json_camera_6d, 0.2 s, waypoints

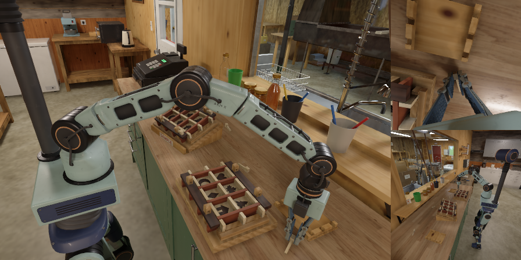R 295 316 723, -2 87 49, 78 32 -53, 13. Base. Camera 650, 2 -87 -49
{"arm": {"position": [0.295, 0.316, 0.723], "rotation": [0.620, -0.372, 0.690, 0.784, 0.315, -0.535], "gripper": 0.013}, "base": [0.000, 0.000, 0.000]}

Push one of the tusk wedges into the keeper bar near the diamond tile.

{"arm": {"position": [0.295, 0.316, 0.723], "rotation": [0.620, -0.372, 0.690, 0.784, 0.315, -0.535], "gripper": 0.006}, "base": [0.000, 0.000, 0.000]}
